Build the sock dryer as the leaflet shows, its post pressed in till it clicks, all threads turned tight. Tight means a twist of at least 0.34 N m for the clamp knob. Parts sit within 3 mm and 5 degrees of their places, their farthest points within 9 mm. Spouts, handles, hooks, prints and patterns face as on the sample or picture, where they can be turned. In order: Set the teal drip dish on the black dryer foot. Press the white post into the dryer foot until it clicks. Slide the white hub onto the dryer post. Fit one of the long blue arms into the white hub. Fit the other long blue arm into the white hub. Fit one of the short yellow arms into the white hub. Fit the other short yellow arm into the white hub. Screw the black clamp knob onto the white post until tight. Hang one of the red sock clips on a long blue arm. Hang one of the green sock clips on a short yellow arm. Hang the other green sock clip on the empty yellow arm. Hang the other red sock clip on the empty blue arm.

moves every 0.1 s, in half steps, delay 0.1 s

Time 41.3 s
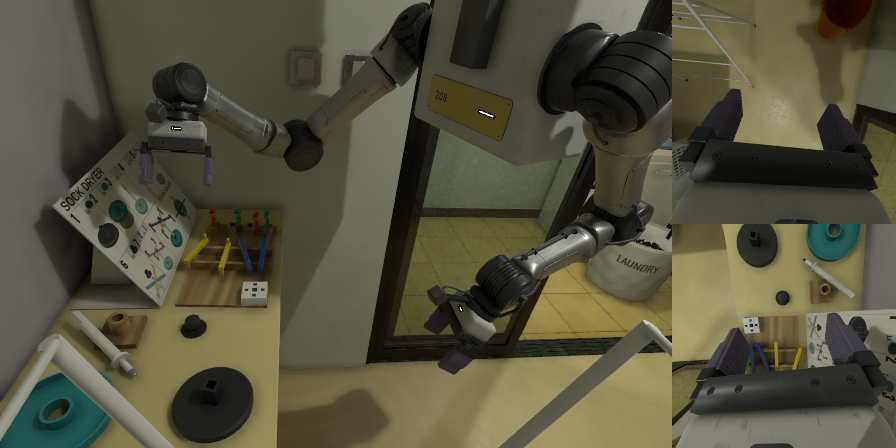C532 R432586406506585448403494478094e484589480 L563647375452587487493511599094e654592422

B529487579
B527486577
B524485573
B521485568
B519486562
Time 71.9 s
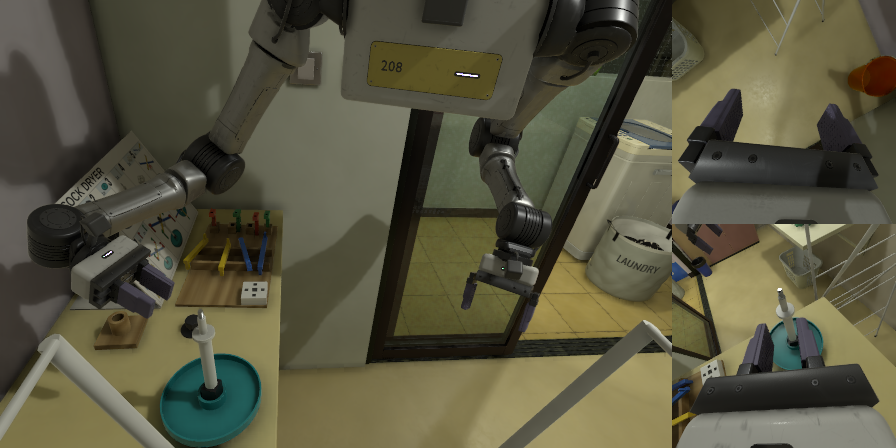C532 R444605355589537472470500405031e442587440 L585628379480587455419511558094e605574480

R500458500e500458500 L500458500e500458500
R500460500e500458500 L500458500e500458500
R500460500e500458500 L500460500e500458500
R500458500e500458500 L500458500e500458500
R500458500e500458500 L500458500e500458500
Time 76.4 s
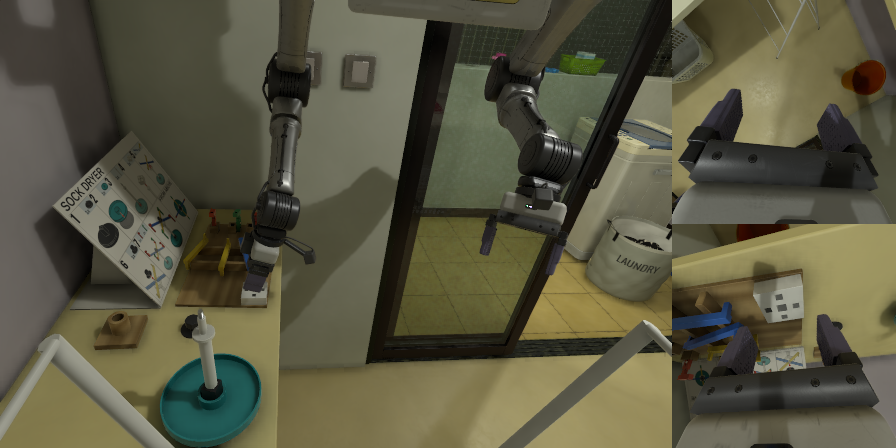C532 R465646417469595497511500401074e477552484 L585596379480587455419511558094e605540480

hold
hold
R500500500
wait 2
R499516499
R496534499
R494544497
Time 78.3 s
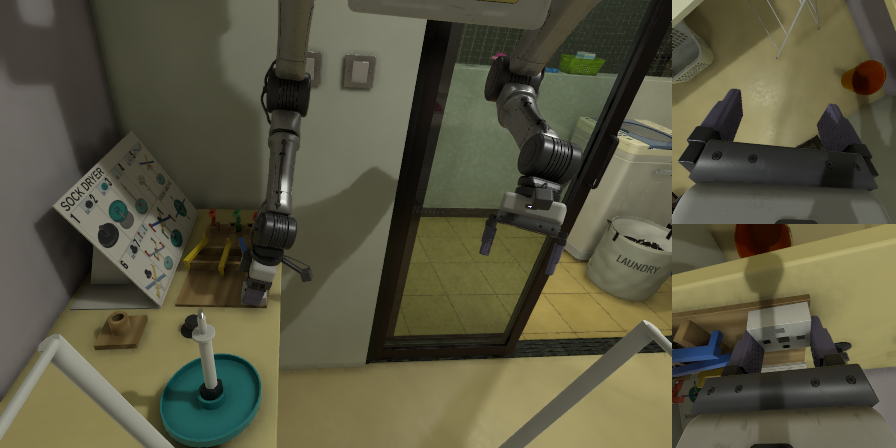C532 R464657417469595497511500401056e477556477 L585596379480587455419511558094e605540480

R496442483500488500500
R497430468499480499500
R497426453499472499500e452486513
R496432448500464497500
R496434442500462497500
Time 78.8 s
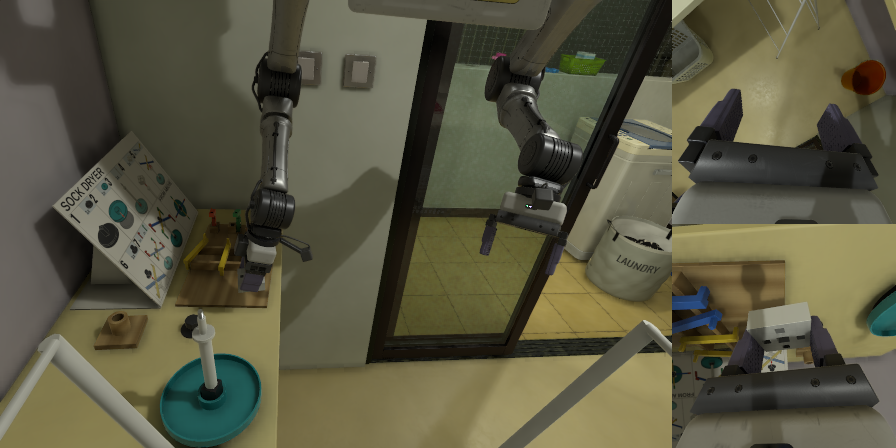C532 R463640409471595491528499404056e471552482 L585596379480587455419511558094e605540480

R496436439499462499500
R497440438499462499500
R497442435499464499500
R498442434499464499500
R498442434500462500500e443494456
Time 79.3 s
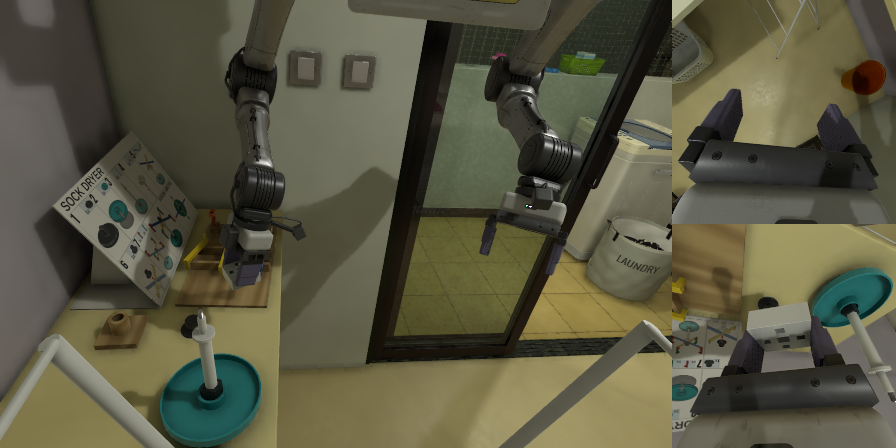C532 R462624393478596481559498420056e456551477 L585596379480587455419511558094e605540480

R498444434499462501500e444494449
R498446431499464501500
R500448429500464500500
R497448427500462500500
R495452425499462501500
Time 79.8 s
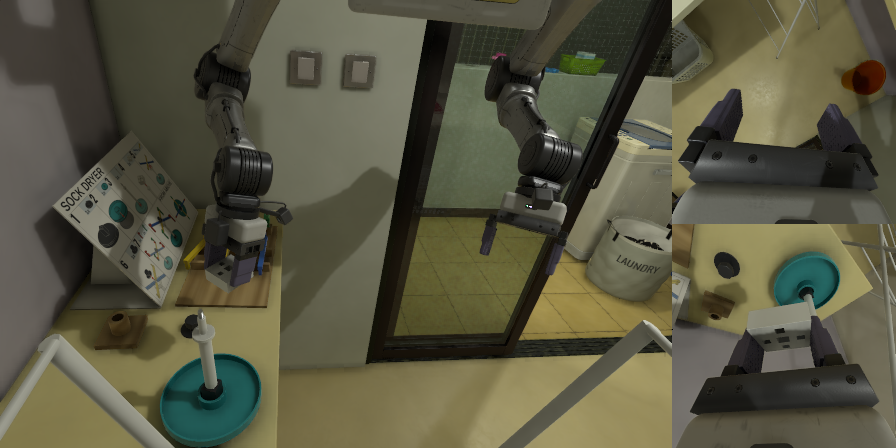C532 R462609374485595474583498445056e443550463 L585596379480587455419511558094e605540480

R495454425499464501500
R494460424500464503500
R491466424500466503500
R491478432500474500500
R492492447500484500500
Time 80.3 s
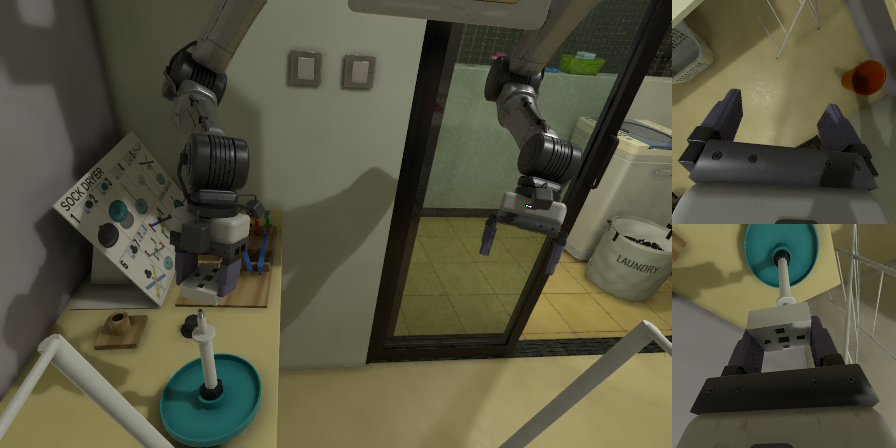C532 R461598354492595470597500475056e434548445 L585596379480587455419511558094e605540480

R494508468500492500500
R498518485
R500516497
hold
hold
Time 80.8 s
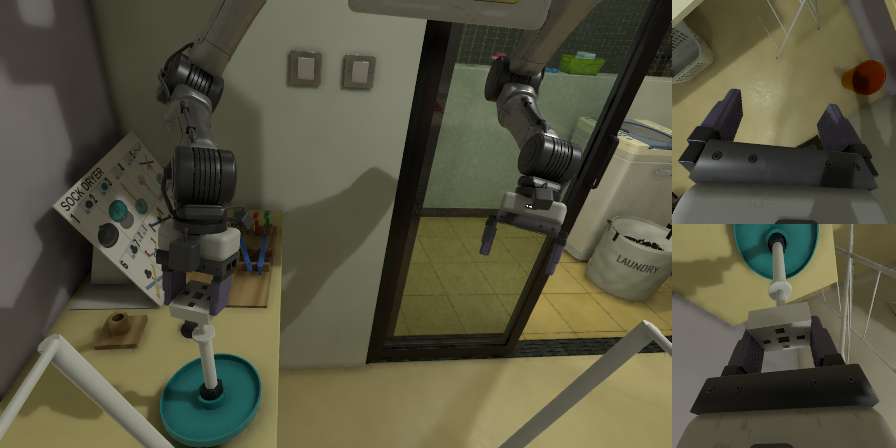C532 R460601348494595470598500480056e434548438 L585596379480587455419511558094e605540480

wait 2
R500502500500496500500
R500506500500492500500
R500508500500492500500
R500510500
R500510500
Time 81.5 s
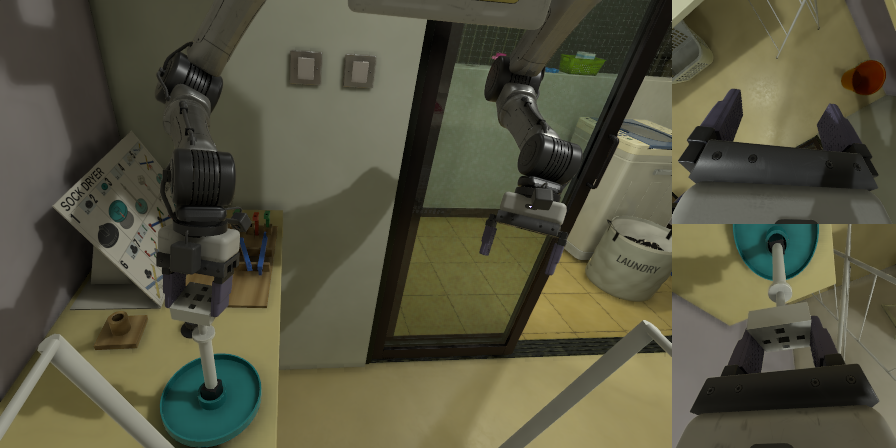C532 R460602348495595470599500485056e434548438 L585596379480587455419511558094e605540480

R500510500
R500510500
R500510500
R500510500
R499508501
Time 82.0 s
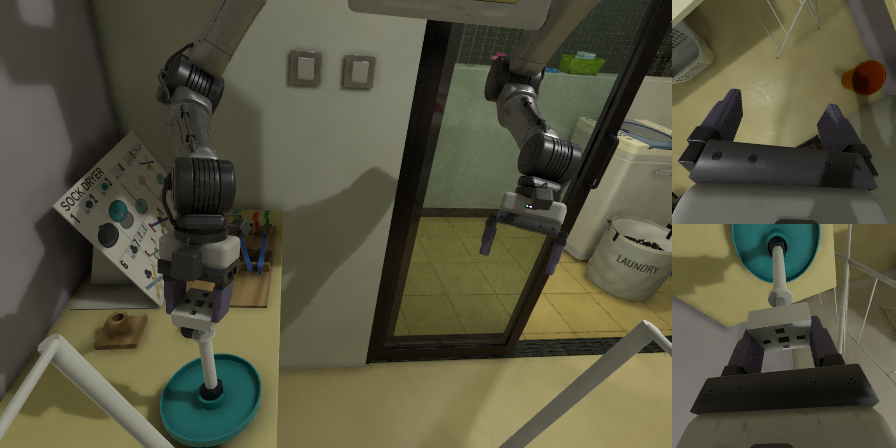C532 R460604348495595470599500485056e435548438 L585596379480587455419511558094e605540480

R500506500
R500506500
R500506500
hold
hold
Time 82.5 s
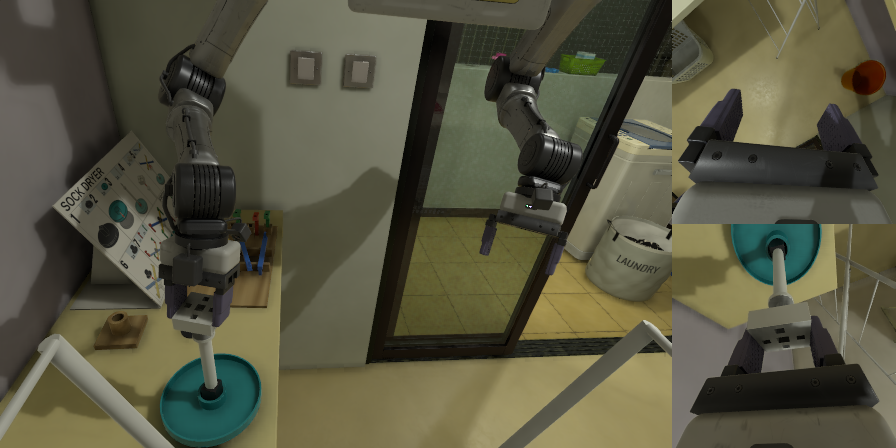C532 R460606348495595470599500485056e435549438 L585596379480587455419511558094e605540480

hold
R500510500
R500520500
R500526500
R500526500
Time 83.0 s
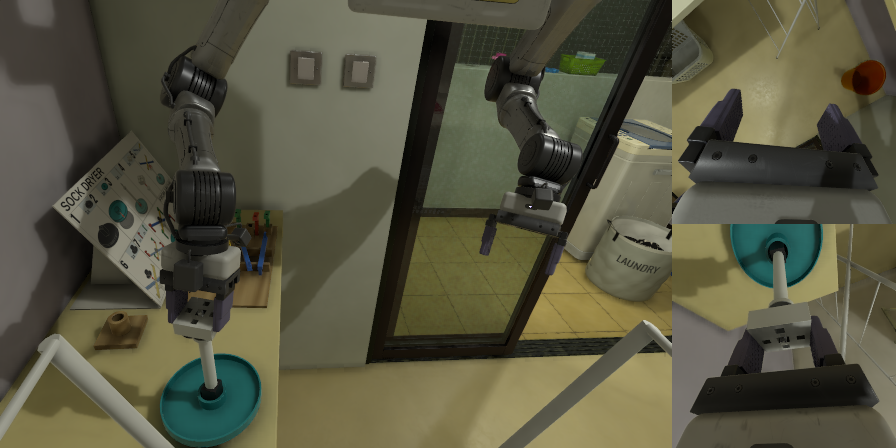C532 R460609348495595470599500485056e436549438 L585596379480587455419511558094e605540480

R500522500
R500516500
R500508500
hold
hold
R500500500
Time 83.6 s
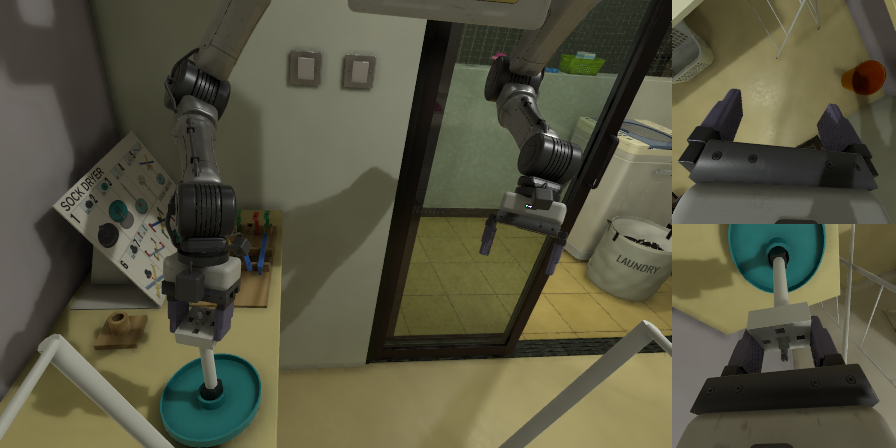C532 R460614348495595470599500485056e438550438 L585596379480587455419511558094e605540480

hold
hold
hold
R500500500500500500513
hold
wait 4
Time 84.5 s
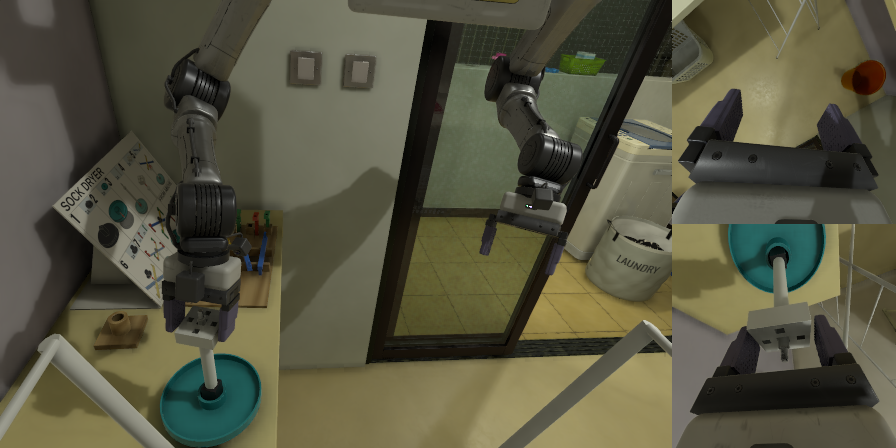C532 R460614348495595470599500485069e438550438 L585596379480587455419511558094e605540480

R500494500
R500478500
R499464501
R499462504
R498468517500500500460
R495482544503498503460
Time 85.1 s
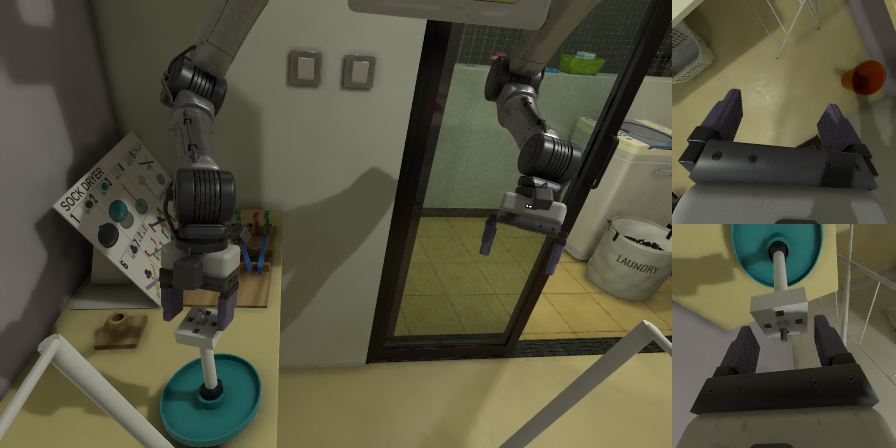C532 R460607348495595470599500485069e435549439 L585596379480587455419511558094e605540480

R492498571510494504460 L500500500
R490512594517490505463
R488522605522486506500
R489528612523484507500
R491532611526484507500
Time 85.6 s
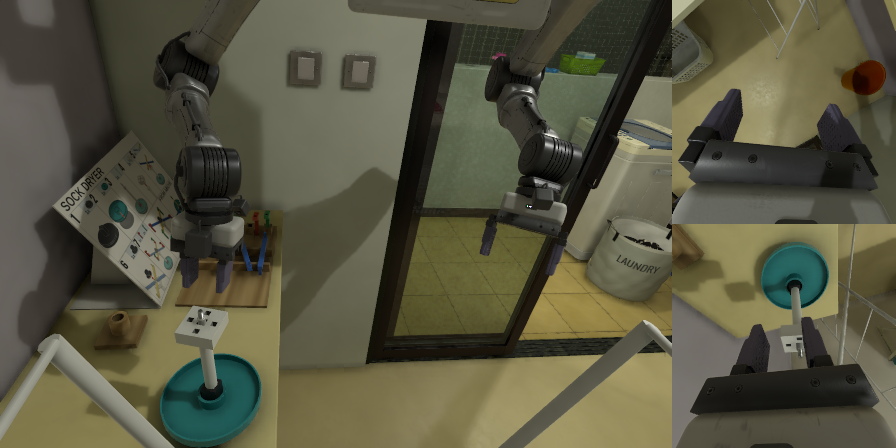C532 R457607368493598480600505492037e429543451 L585596379479587455419511558094e605540480

R492536609527486506500
R492540609526486505500
R492542609526484505500
R493542608529484504500
R495542606530486503500
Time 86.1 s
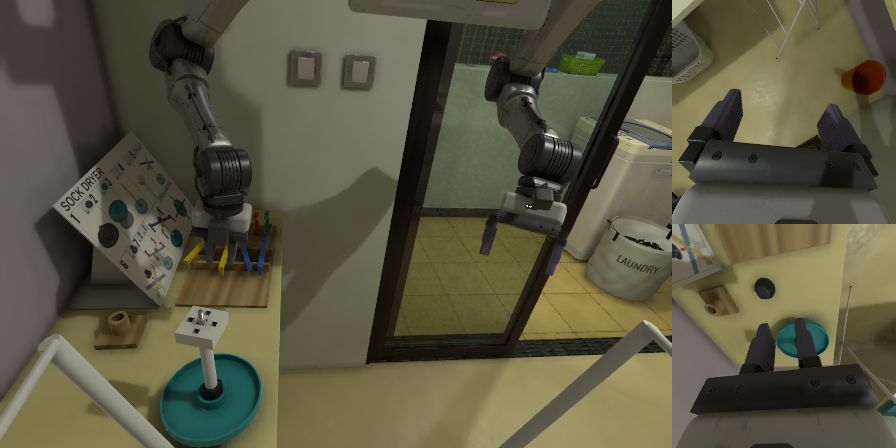C532 R455617398489599502599511509027e424536462 L585596379479587455419511558094e605540480

R493540608528486502500
R492538609528486502500
R492534609528484502500
R492534609530486500500
R489532609530486497500
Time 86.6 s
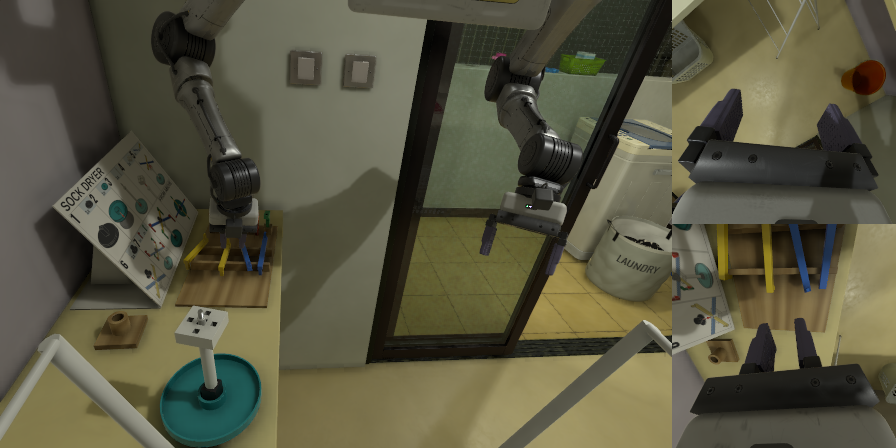C532 R452628427484595526596509525027e423533468 L585596379480587455419511558094e605540480

R489530607528488499500
R489528598525490499500
R494528581517492499500
R494526560508496500500
R496524540
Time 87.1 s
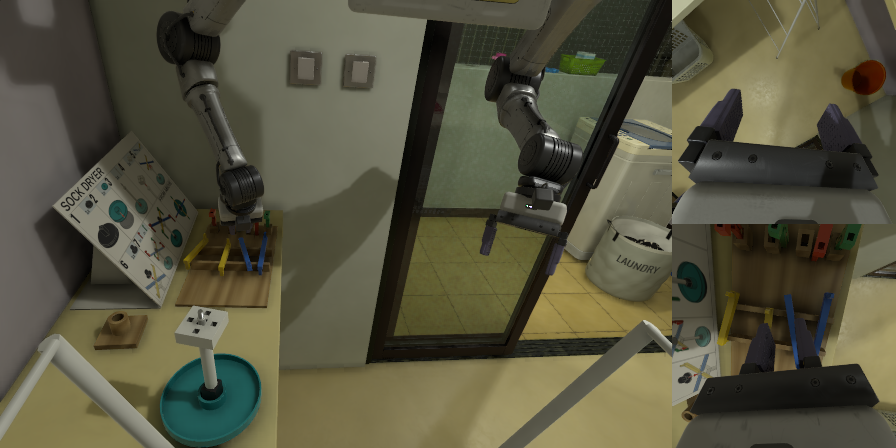C532 R449636454482587545593501536027e425532472 L585596379480587455419511558094e605540480

R495518520
hold
R500502503
hold
hold
hold
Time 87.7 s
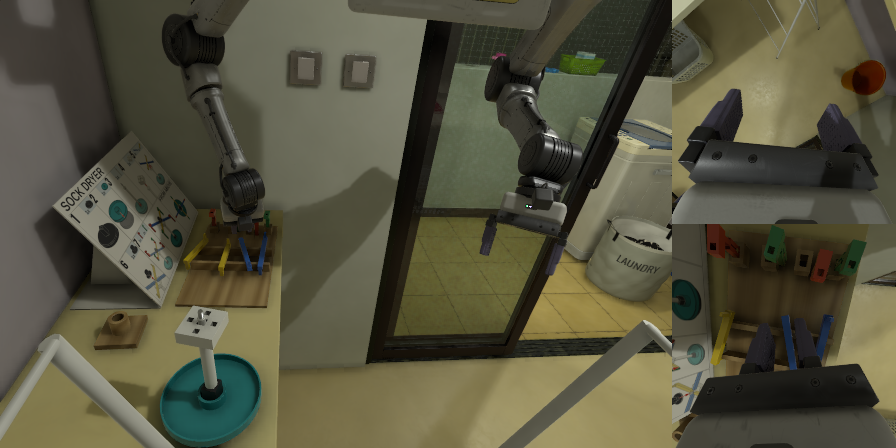C532 R449640460481587547593500537027e426533474 L585596379480587455419511558094e605540480

R499516501
R497532503
R499542504
R497542506500500500473
R499536507
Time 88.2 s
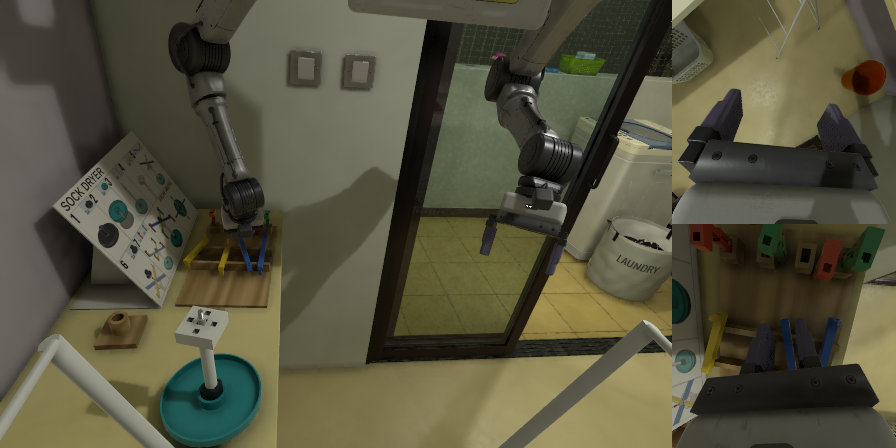C532 R448647461482587547593500537027e429536473 L585596379480587455419511558094e605540480

R499524504
R499512501
hold
hold
hold
R500482500
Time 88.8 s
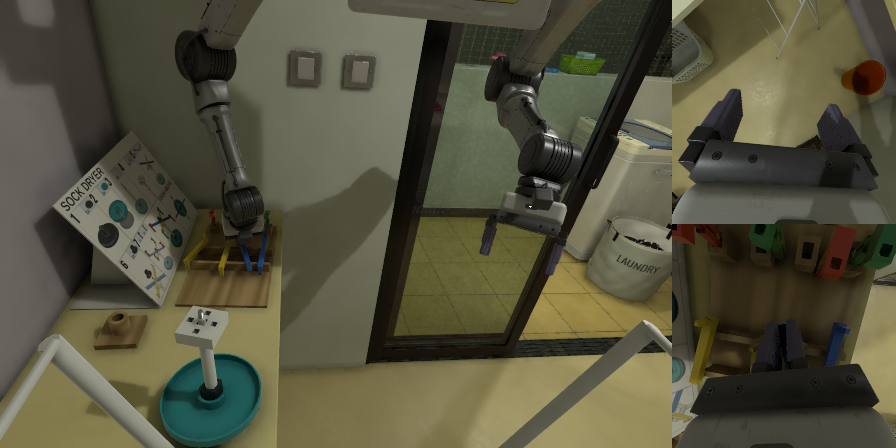C532 R448651462482587547593500537010e433540472 L585596379480587455419511558094e605540480

R501462496
R502440480500498500500
R507426460499492499500
R511428434497482497500
R513438414497474497500
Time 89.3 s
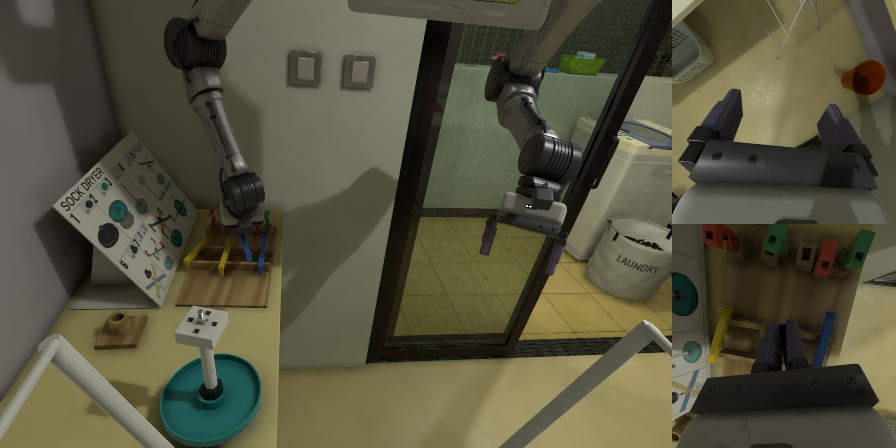C532 R449639457481587545592500539010e426533473 L585596379480587455419511558094e605540480

R517450399496468499500
R517456393496466499500
R517462393496466499500
R517464393496466499500
R517462393497466500500
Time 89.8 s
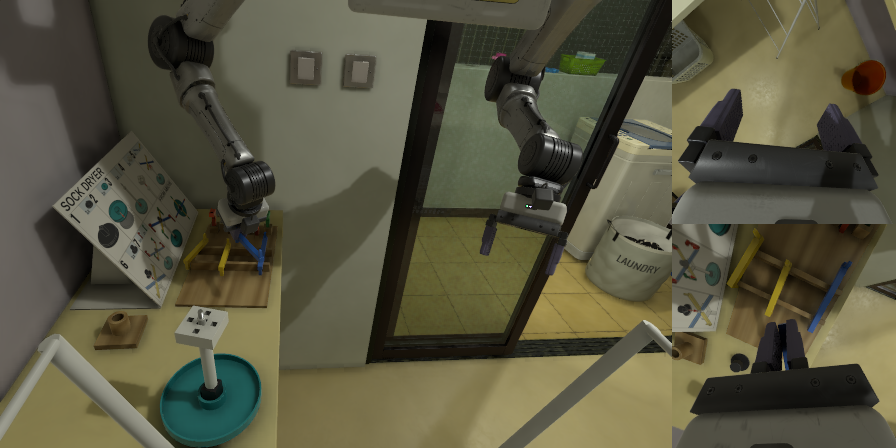C532 R453626432471589535577500563010e423535463 L585596379480587455419511558094e605540480

R515460395499466501500
R515458395499466501500e503516432
R514456396500466500500
R512456395501466501500
R515456397500466503500
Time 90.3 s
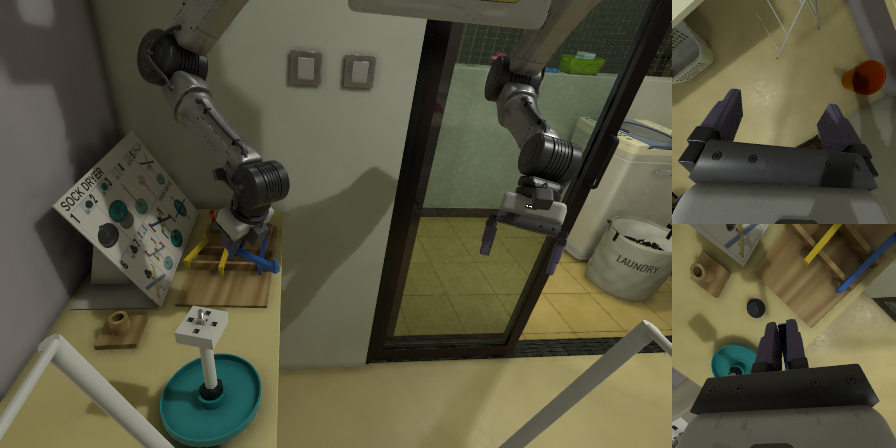C532 R458615403461589523553501584010e424540446 L585596379480587455419511558094e605540480

R515458397502468504500
R514460396502468504500
R514462393504468504500
R514466393504470504500
R514472396502480504500
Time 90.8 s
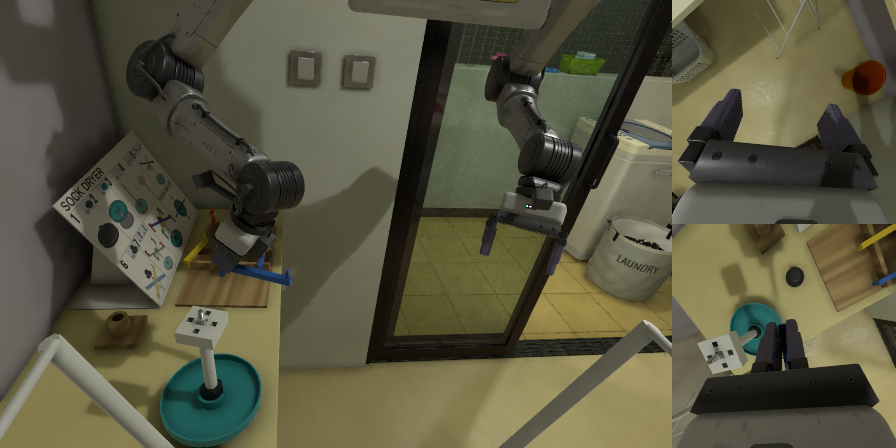C532 R462603375453587512525500597010e428542426 L585596379480587455419511558094e605540480

R516478403499490501500
R515488419500496500500
R510496436
R505508462
R503514481
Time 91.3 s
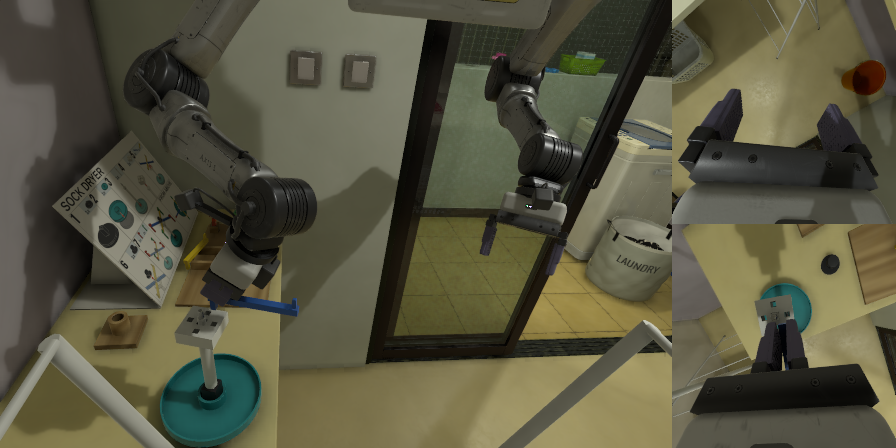C532 R466599351450586508515499599010e436543408 L585596379480587454419511558094e605540480

R503512494
hold
hold
hold
hold
R499502501
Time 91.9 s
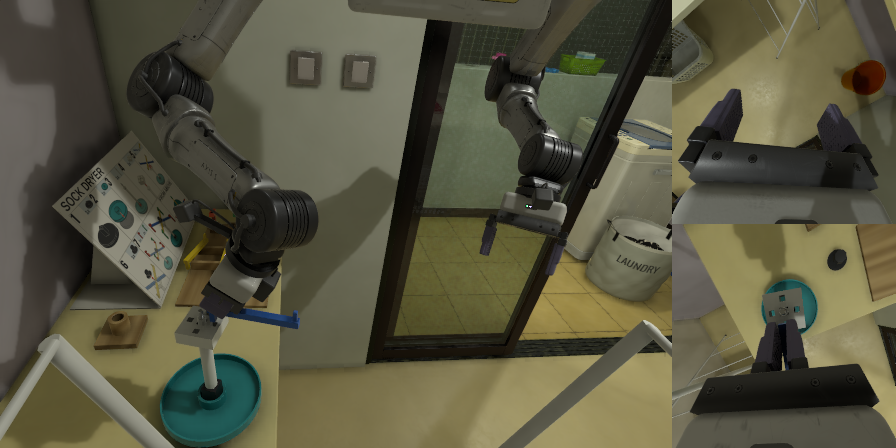C532 R466601349450587508515500599010e438543406 L585596379480587455419511558094e605540480

R499508501
R499510501500502503500
R500508500
R501506499500500500500
R500508500
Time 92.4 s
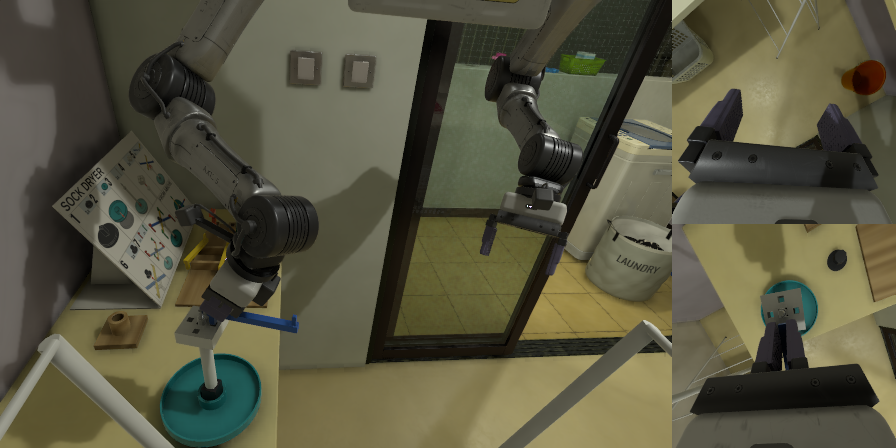C532 R466603349450586508516500599010e439544406 L585596379480587455419511558094e605540480

R500510500
R500510500
R500510500
R500512500
R500512500
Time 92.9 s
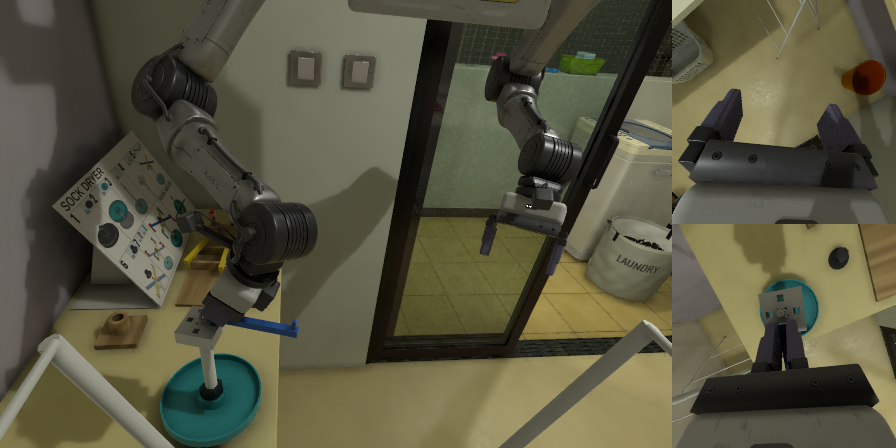C532 R466605349450586508516500599010e439544407 L585596379480587455419511558094e605540480

R500512500
R500510500
R500506500
R500502500
hold
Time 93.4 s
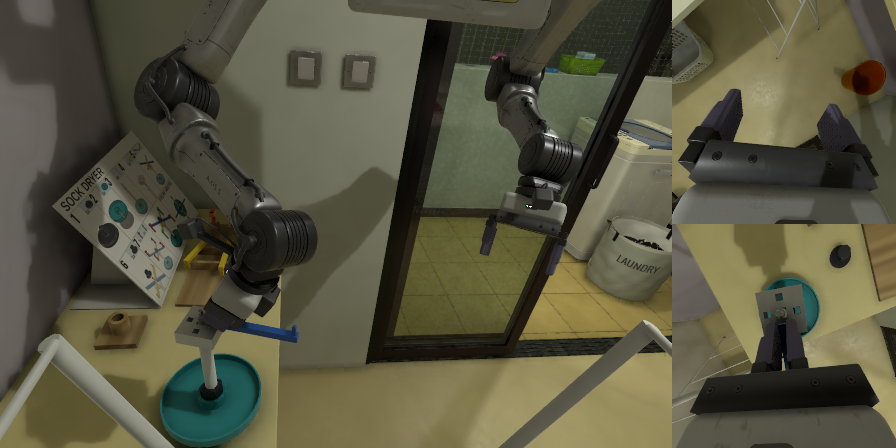C532 R466608349450586508516500599010e440545407 L585596379480587455419511558094e605540480

hold
R500502500500500500513
hold
hold
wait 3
R500492500
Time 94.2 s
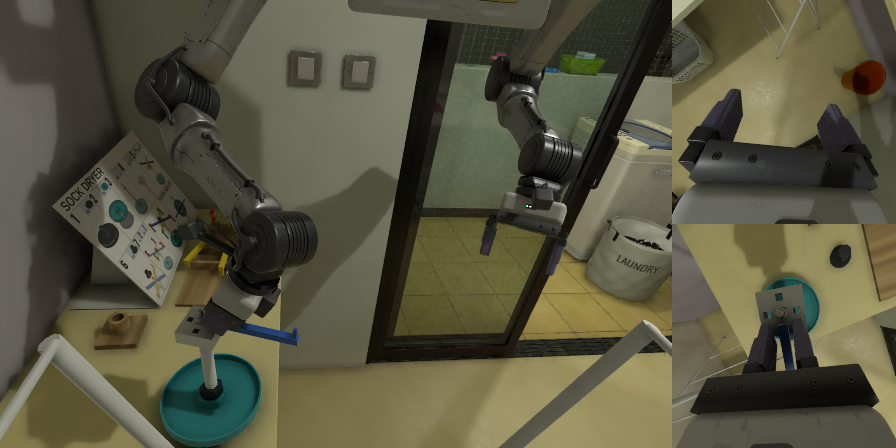C532 R466608349450586508516500599023e440545406 L585596379480587455419511558094e605540480

R500476500
R499464507500502500505
R498464520
R502476542498508496500
R503490568495520493500
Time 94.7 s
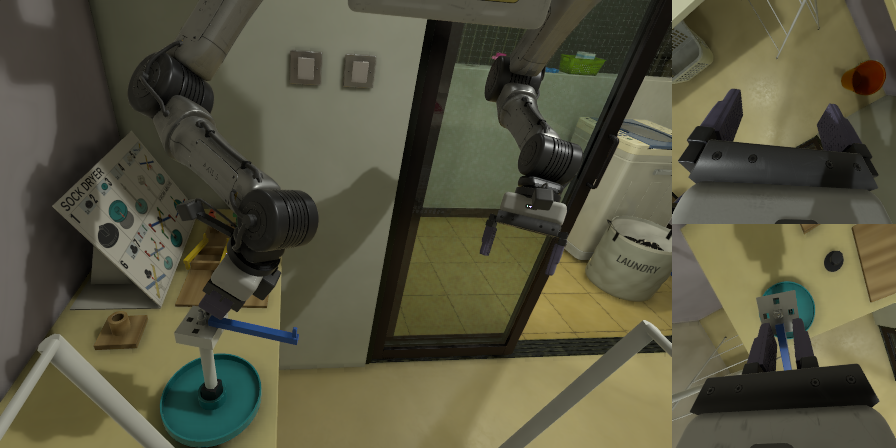C532 R466601352450586509517500599024e438544408 L585596379480587455419511558094e605540480

R501502585494530492500
R501510591495534490500
R503516589495536490500
R503522589497538492500
R501528588495538493500
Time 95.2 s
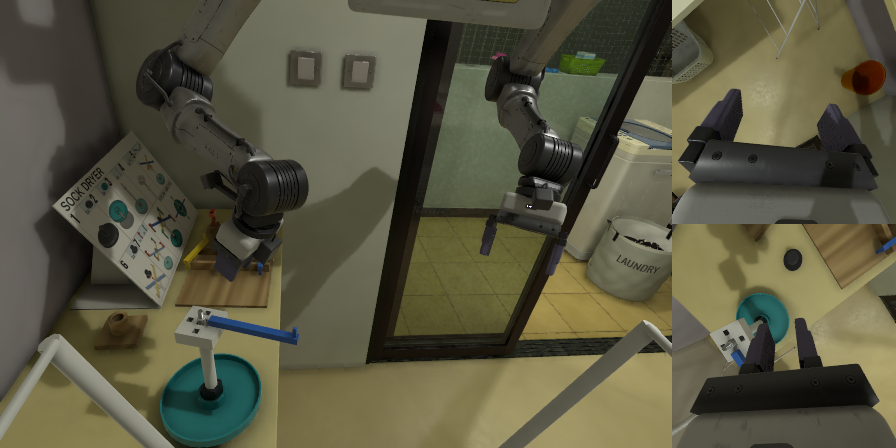C532 R466603374461591517545502589028e432545426 L585596379479587455419511558094e605540480

R502532586495538493500
R501534585497538494500
R501538582497538494500
R499542581498536496500
R499544581498536496500
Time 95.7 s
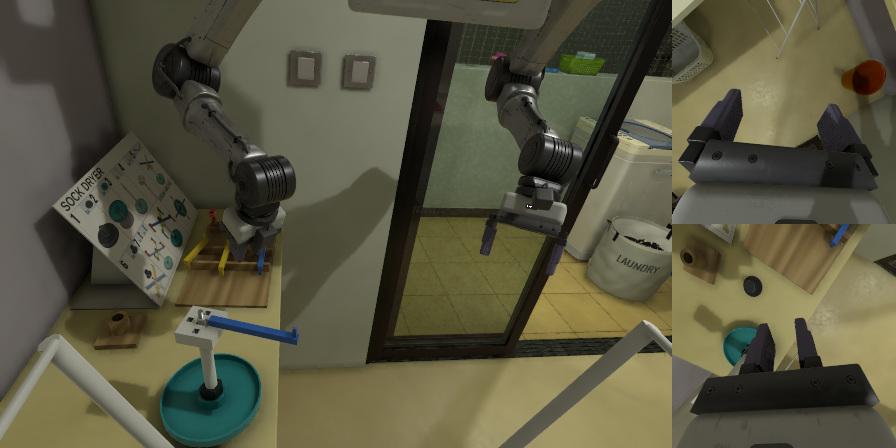C532 R466612397474593525573502568028e430545446 L585596379480587455419511558094e605540480

R499544581498538496500
R499544581499538499500
R498544579499538499500
R499546578500538497500
R498546577500538497500
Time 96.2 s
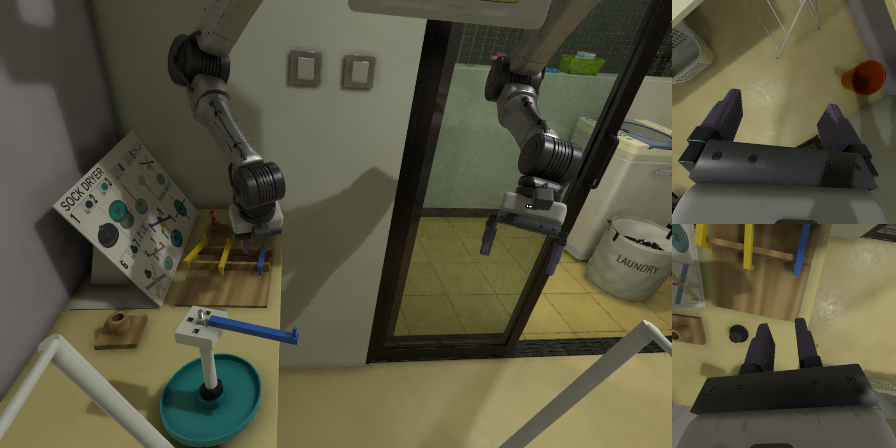C532 R466624419487594531592500538028e431542463 L585596379480587455419511558094e605540480

R499548578500538500500
R498548574500534500500
R497546562500526500500
R496540545500518500500
R498532528
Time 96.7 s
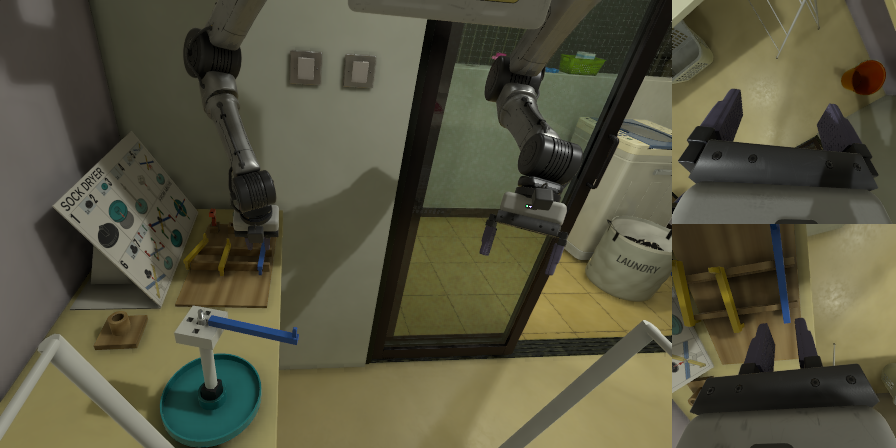C532 R465637438497594534600500509028e435540475 L585596379480587455419511558094e605540480

R501522514500502500500
hold
hold
hold
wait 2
R499516501
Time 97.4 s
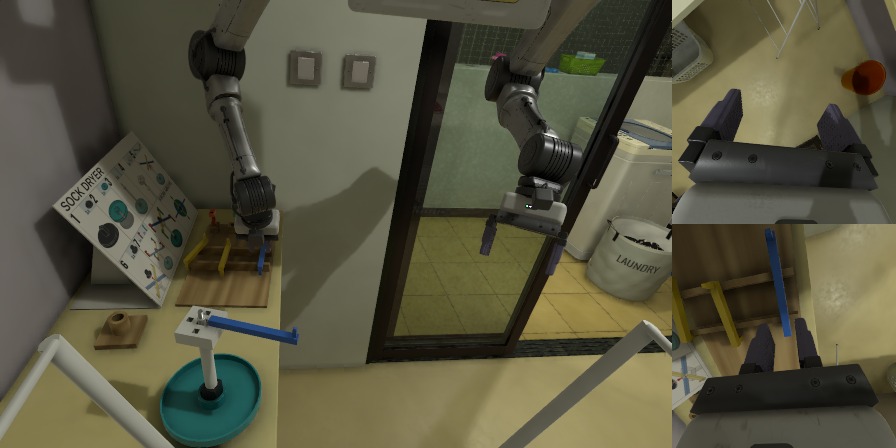C532 R465640441498594534600500507028e437540477 L585596379480587455419511558094e605540480

R499534504
R500542506
R500542506501500501472
R499536504
R500526503
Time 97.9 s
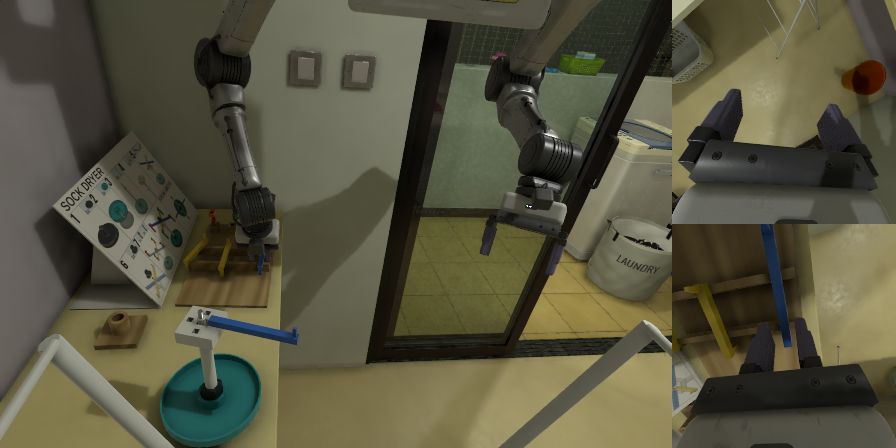C532 R465649442498594534600500507028e441544474 L585596379480587455419511558094e605540480

hold
R500504500
hold
hold
hold
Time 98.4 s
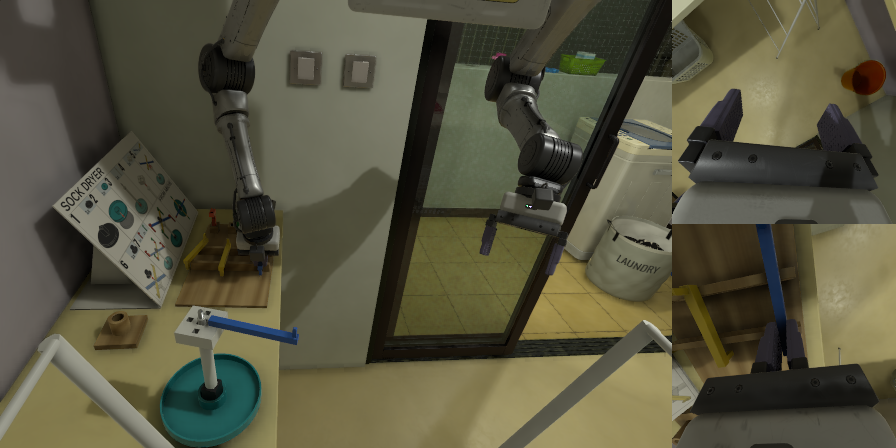C532 R465652442498594535600500507010e443546473 L585596379480587455419511558094e605540480

R499482501
R499462499
R495440487500494500500
R493428469499486499500
R486430450497476500500
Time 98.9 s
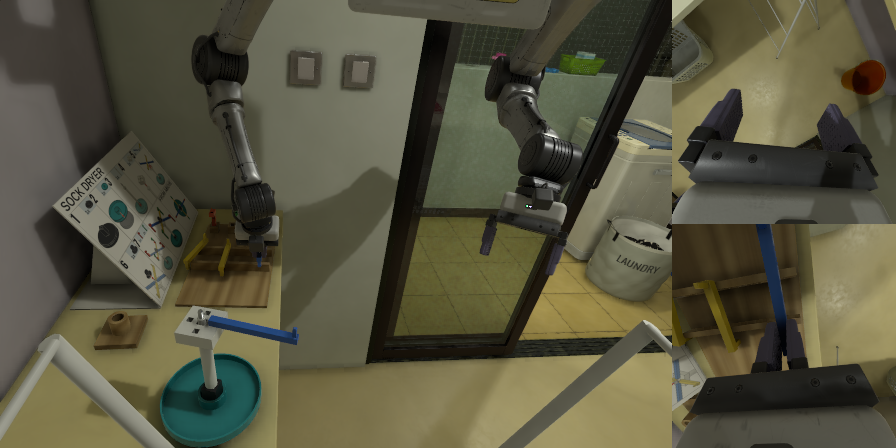C532 R464642440497594534600500510010e439542475 L585596379480587455419511558094e605540480

R483438436497468500500
R485446424497464500500
R485452421499462501500
R485456421499462501500
R485456419500462500500
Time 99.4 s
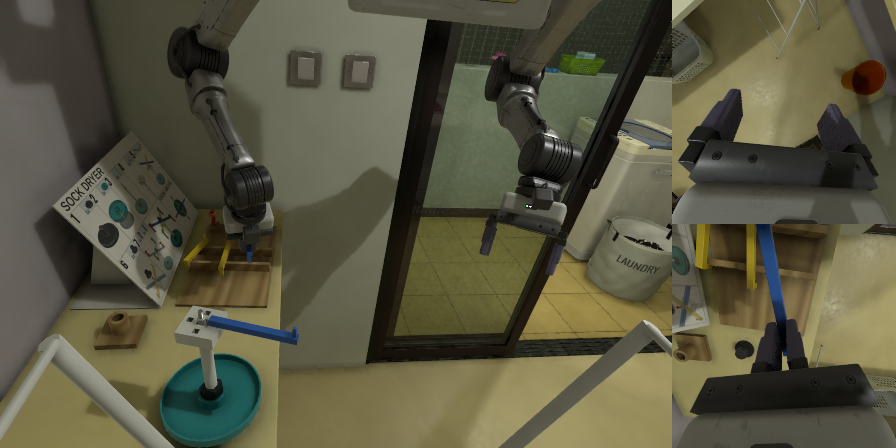C532 R460627422486595529592501540010e430539468 L585596379480587455419511558094e605540480

R487456420500464500500
R489454420500464500500
R489456420500462500500
R488456418500462500500
R489456417501464501500
